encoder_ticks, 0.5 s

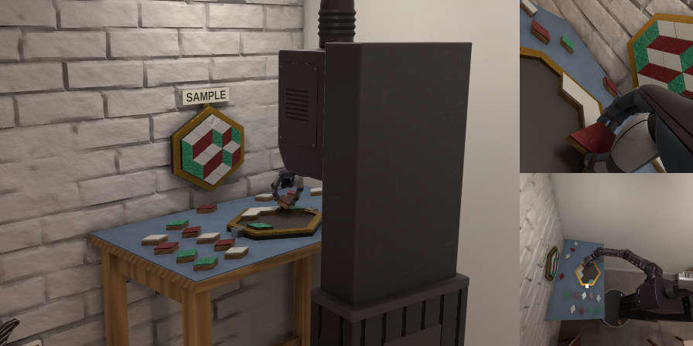R joints 25 46 -24 86 77 -50 -36, 543 -240 59, 18 15 -97, 74 63 23, 32, tips 13 15 104, 20 60 106, 5 60 105, -9 35 50, -18 34 45. Torso joints 730. Base. Camera -828 720 494, 82 -53 -21, -54 -84 0
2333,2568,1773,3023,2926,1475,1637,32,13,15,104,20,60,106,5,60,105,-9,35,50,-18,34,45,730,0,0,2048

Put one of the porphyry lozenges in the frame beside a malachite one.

2313,2544,1780,2970,2971,1500,1548,17,14,22,104,19,57,105,5,56,104,-9,35,49,-17,34,46,730,0,0,2048
